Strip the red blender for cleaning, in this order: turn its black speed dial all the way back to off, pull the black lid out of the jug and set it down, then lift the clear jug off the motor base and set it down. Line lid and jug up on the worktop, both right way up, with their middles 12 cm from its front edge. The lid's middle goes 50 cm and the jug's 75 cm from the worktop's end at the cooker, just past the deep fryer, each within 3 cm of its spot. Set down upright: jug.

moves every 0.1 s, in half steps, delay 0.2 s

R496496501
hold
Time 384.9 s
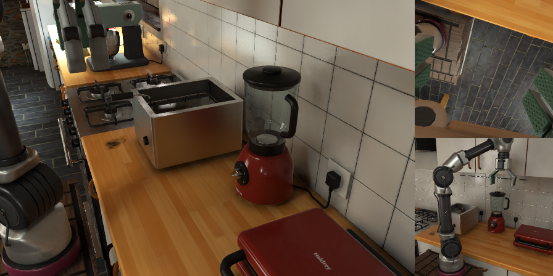C529 R456537381500600500540501408112

hold
R496498501
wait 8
R510520516502496491500
R527544532504492482500
R538564550508490475500
R542574559511490472500
R543580563513490470500
R544580565512490468493
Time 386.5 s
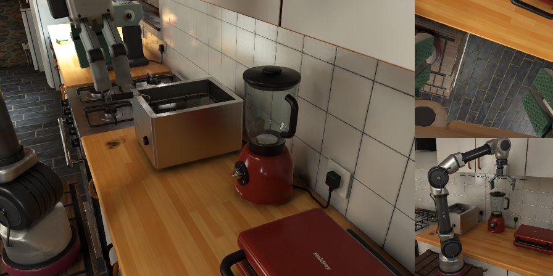C529 R462547388511599505545499411112

R544580567512492468500
R542580567513494470486
R542580567515496469500
R542578567515496469486
R542578567513496470500
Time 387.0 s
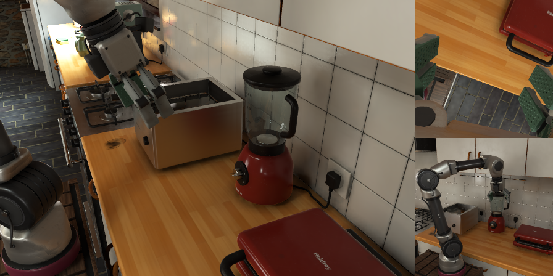C529 R474569404534593516550496414099

R542578567511498470492
R542578567511498472500
R541576568511498472492
R538574567509500473500
R536570565508502475493
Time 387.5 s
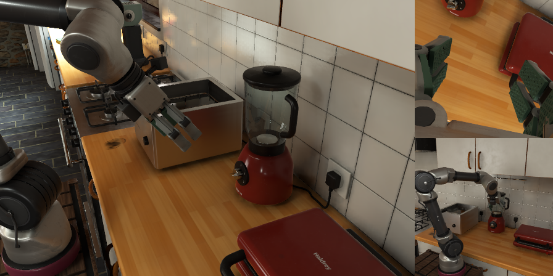C529 R486589421555580526551493414080

R533568564507502478500
R531566564507502478492
R527564563505504480500
R526562559501508481492
R524560560500510484500
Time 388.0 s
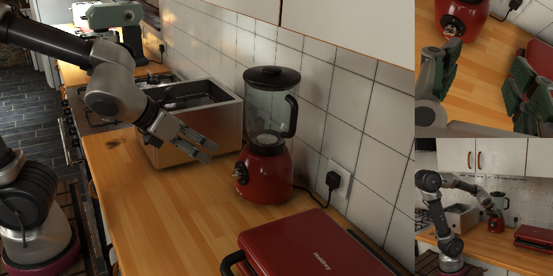C529 R495607437570566529548488413061

R520558561498510484500
R518556559496512486500
R513556557493514487500
R508554556491514488500
R504552553488512487500
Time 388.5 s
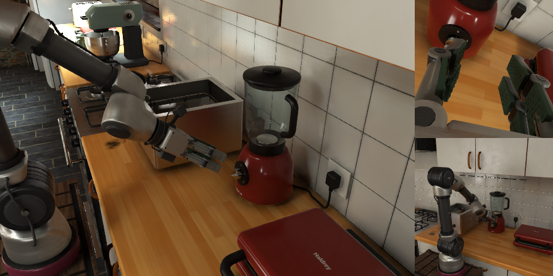C529 R502623451580556520537480409054

R499550550486512485500
R492548548484512486500
R486538541484512486500
R485526529486508487500
R489514515492504492500
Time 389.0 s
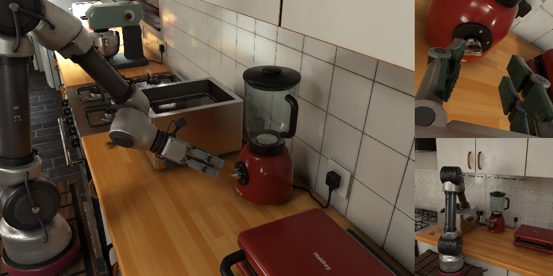C529 R502637464588548504523465409054

hold
hold
R500496500500500500500
hold
hold
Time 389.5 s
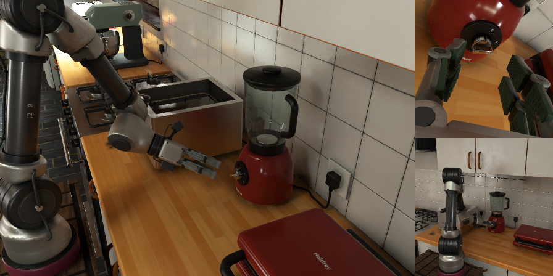C529 R500640467590544499518459410054

hold
hold
hold
hold
hold
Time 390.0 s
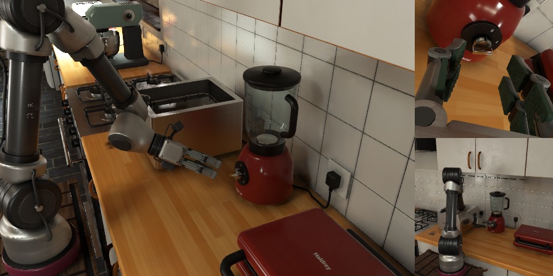C529 R501640467590544499518459410054

hold
hold
hold
hold
hold
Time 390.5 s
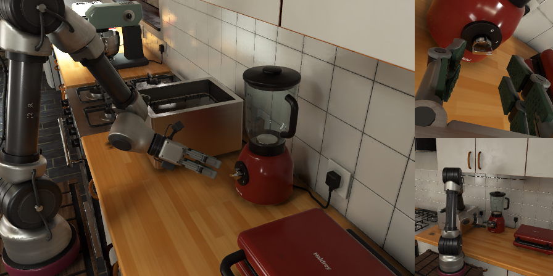C529 R501640467590544499518459410054

hold
hold
hold
R511506495500492500500
R527514493500486500500
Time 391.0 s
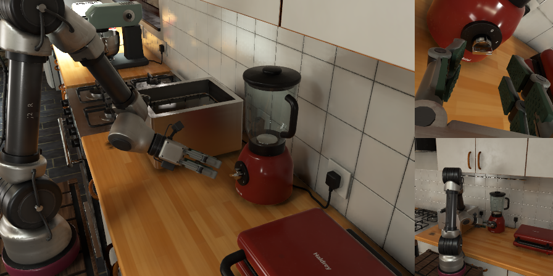C529 R501640467590544499518459410054

R537522490500482500500
R540522494500480500500
R539520498500480500500
R536518503500482500500
R533516506500486500500
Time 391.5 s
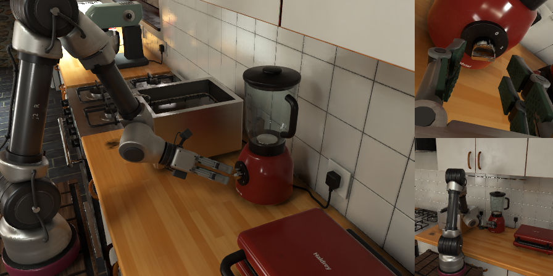C529 R509645465589544511531459414054

R528512505500488500500
R516506504
hold
hold
R498498501499500498460
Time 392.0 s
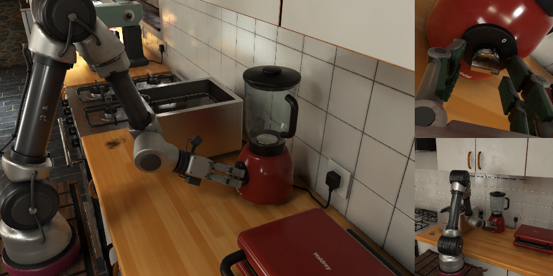C529 R516648466587545520539460417054

R498498501499500498460
R498498501500500500460
R498496499
R498496499500500500460
hold
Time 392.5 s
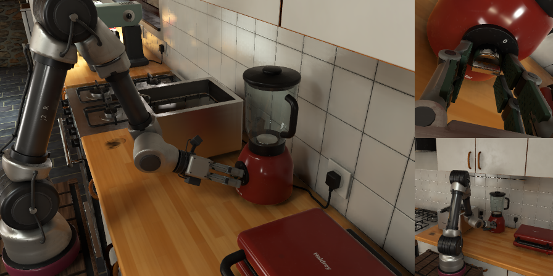C529 R516648466588544519539459417032

hold
hold
hold
hold
hold
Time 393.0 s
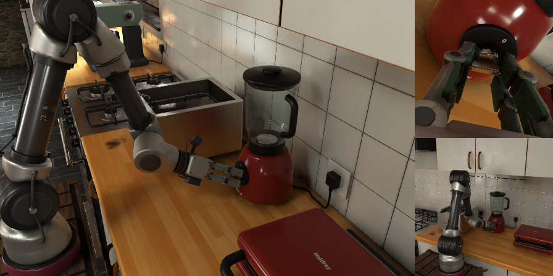C529 R516648466588544519539459417032

hold
hold
hold
R498496501488500495500
R498496501477498490500
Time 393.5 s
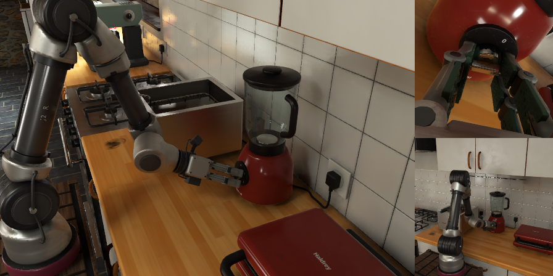C529 R516648466588544519539459417032

R498496501469498485500
R498496501467498484500
R498496501465498484500
R498496501465498484500
R500496500467498484500
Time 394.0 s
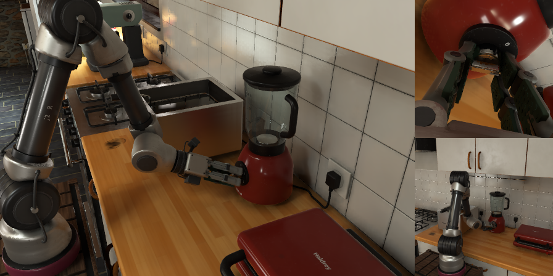C529 R516648466591539512535439429032

R500496500467498484500
R498496501465498484500
R498496501465498484500
R498496501465498484500
R498496501467498484500
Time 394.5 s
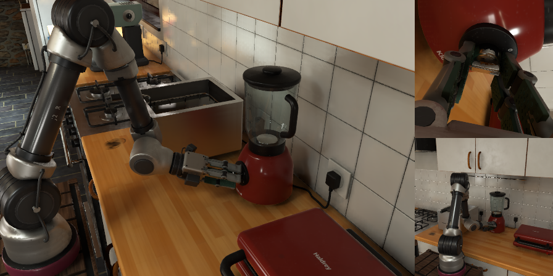C529 R516648466596529503527417452032

R498496501467498484500
R498496501465498484500
R498496501464498482500
R498496501467496484500
R498496501469496485500
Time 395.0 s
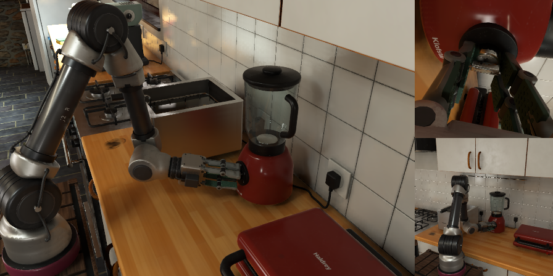C529 R516648466599516498516403480032

R498496501472498487500
R498496501481500491500
hold
hold
hold
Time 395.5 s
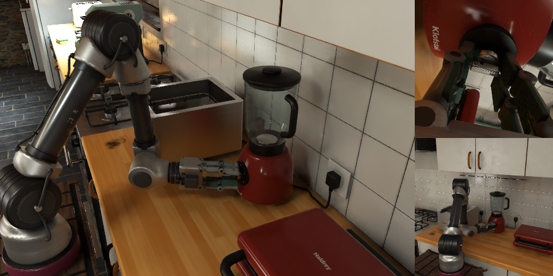C529 R516647466600506497506400501032

hold
R499498498498500499522
hold
hold
hold
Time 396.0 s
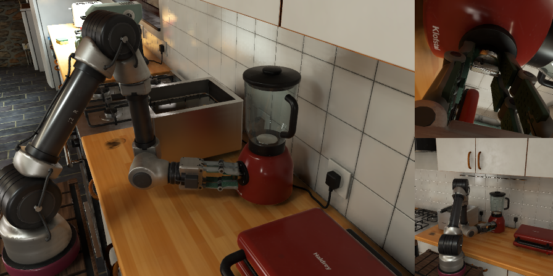C529 R516647466600506497506400502032

hold
hold
hold
R498496501
R484492494500502500500
R460486482500506500500
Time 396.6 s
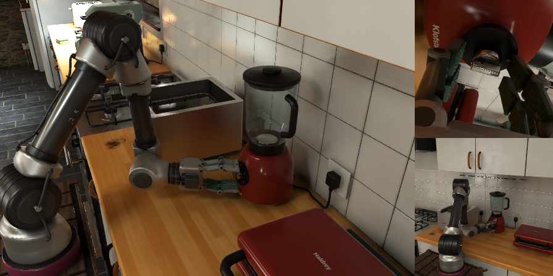C529 R516648466600505497505400502054

R444470477506508500500
R450450482519508501500
R465436495532508502521
R485430504538506502500
R499430513540504502500
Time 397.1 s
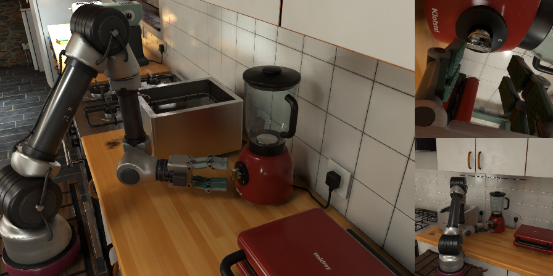C529 R507642463600506493506400497054

R504428514540502502500
R504428514540500502500
R504428514540500502500
R504430514538502502500
R502430514538502502500
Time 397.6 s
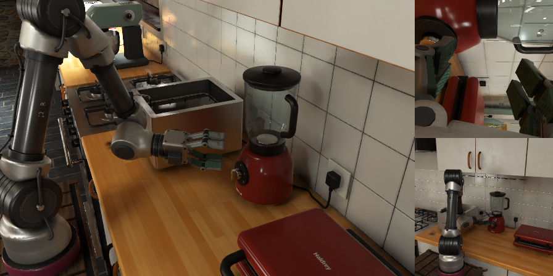C529 R506625465599511493507407463075

R502430514540502504500
R504428514540502504500
R504428514538504504500
R502430516538504502500
R502430514540504502500
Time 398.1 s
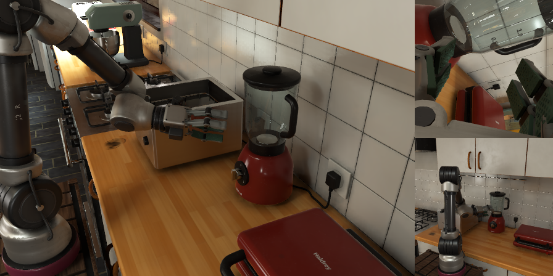C529 R508608469599515495508426434075

R504430514540504504500
R504428514538504504500
R505428513538504504500
R509428510538504504500
R515426509538502504500
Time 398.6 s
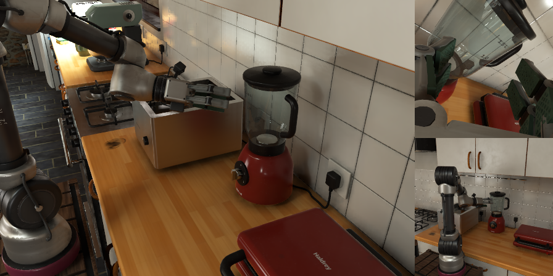C529 R509591473598520497507453412075

R520426507538500504500
R524422504539500506500
R523428502535498505500
R519440501528498503500
R513462501519498501500
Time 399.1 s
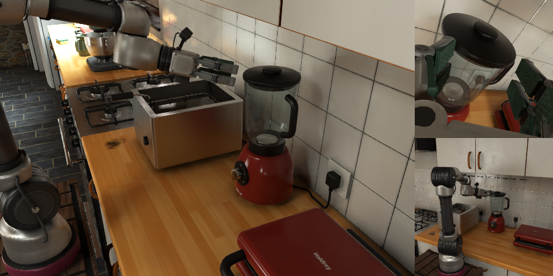C529 R514573475597525502506485401075

R504482501
hold
hold
hold
hold
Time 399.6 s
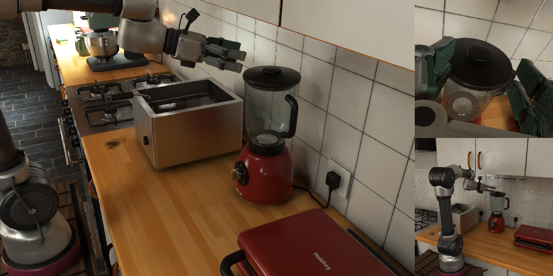C529 R517565476596526507507500400075

R496496499
hold
R496496499
hold
hold
R513498503501496496500
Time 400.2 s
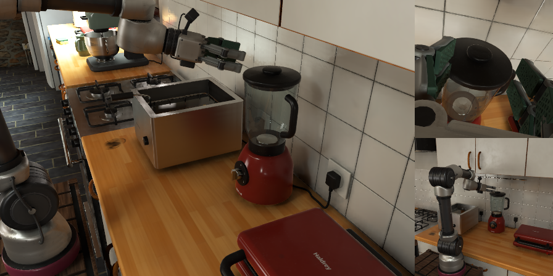C529 R517565476596526507507500400075

R530500503502492491500
R542504503501490489500
R542502501501492487500
R540502502501492487500
R536500503501492487500
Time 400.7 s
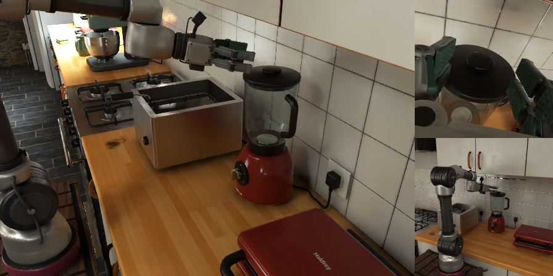C529 R523566476597521512512500401075

R533500502501492489500
R532500502501494489500
R532504504502494491500
R531506506502496493500
R528510505501498496500
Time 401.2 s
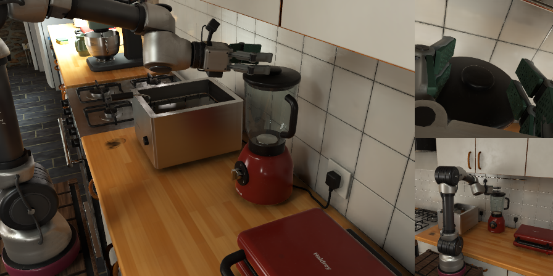C529 R533567477598512519519500402075

R522510505
R513506503
hold
hold
R496496501500500500460
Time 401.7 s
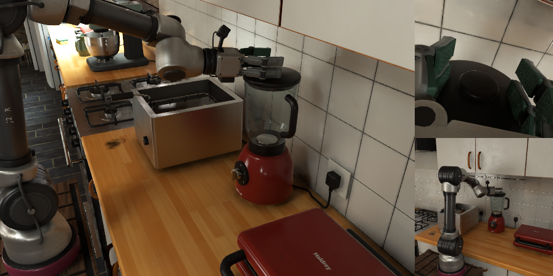C529 R539570478597509521521500402075

R496496501500500500460
R498496499500500500460
hold
R498498499500500500460
R496498501500500500460
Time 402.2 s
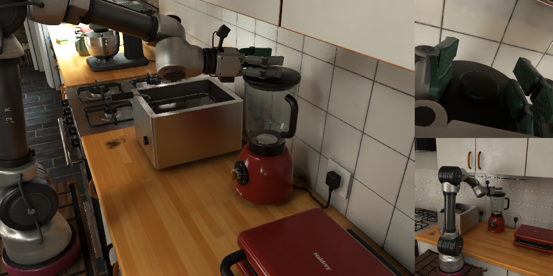C529 R539570478597509520521500402059

R498498501500500500490
R498498501500500500490
R498498501500500500490
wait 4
R498488501
R498478501
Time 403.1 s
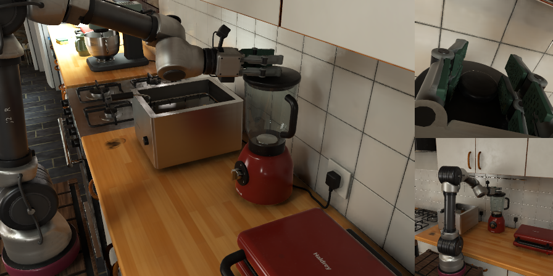C529 R539570478597509520521500402049

R496470501
R496466499501500498500
R496472501
R498474501
R498482499
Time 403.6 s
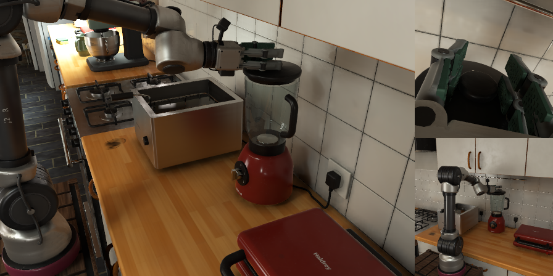C529 R539565478597509520520500402049

hold
hold
hold
R466498497500504500500
R432498491500510500500
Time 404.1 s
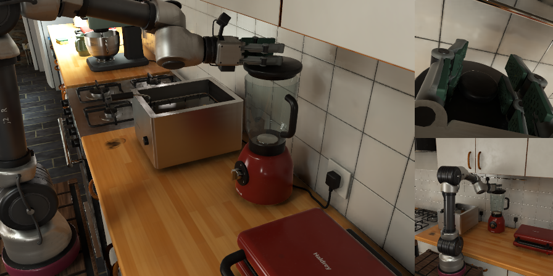C529 R539563478597509521521500402049

R399494487500516500500
R390496483500518500500
R382498483500518500500
R382500483500518500500
R382510485501518502500
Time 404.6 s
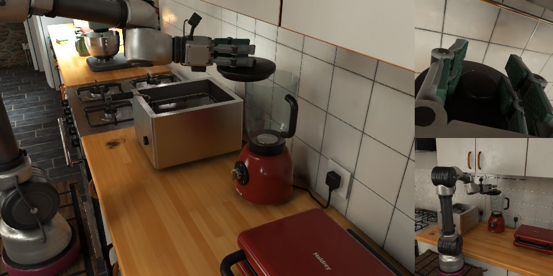C529 R520562475599508510510500400049

R386524484501518504500
R395546484499518504500
R406564487499518504500
R421582490500518506500
R432594491502518508500
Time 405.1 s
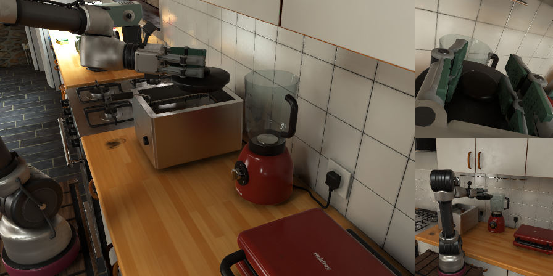C529 R492569471599510495495500400049

R438602491502520508500
R440602493502522508500
R442604492500522508500
R442604492502522508500
R442604490502520508500
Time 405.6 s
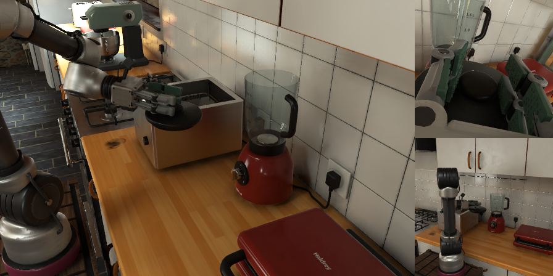C529 R475594469596516479478500402049

R440602493502520508500
R442604490502520508500
R444604492502520508500
R452606492502518508500
R459606494504516507500
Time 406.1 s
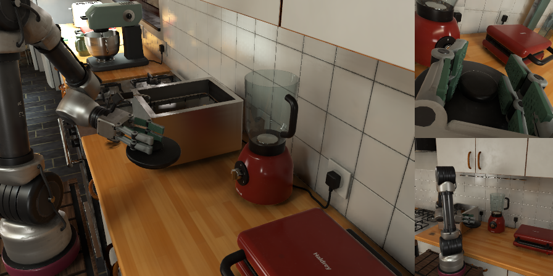C529 R461620467590522463462500407049

R472606495503516505500
R481600497501514504500
R491576498
R495550497
R497530497
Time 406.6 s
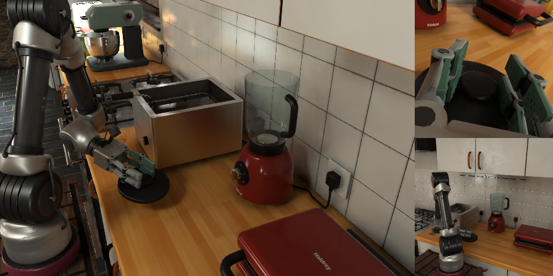C529 R453646466584525452450500413049

R498524499
R498522501
R500520500
R499514498
hold
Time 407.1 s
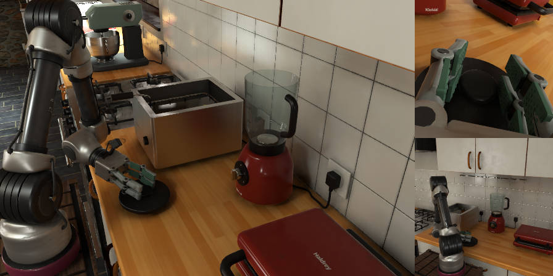C529 R453654466584525451450500413050

hold
R499506496503500503525
hold
hold
hold
hold
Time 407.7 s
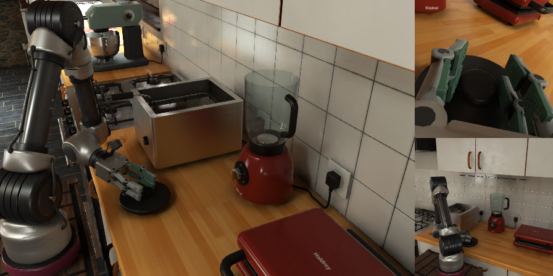C529 R453655466584525451450499413049

R499500498
R499494498
R499470498
R501438498
R509408494500496500500
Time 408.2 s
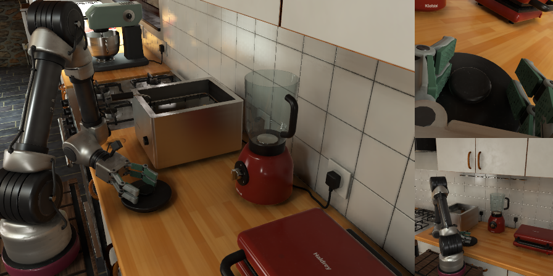C529 R453655466583526452450500413074

R522394488499492498500
R540396479501488498500
R559406472499486498463
R574420466499486498500
R584430464499484498500
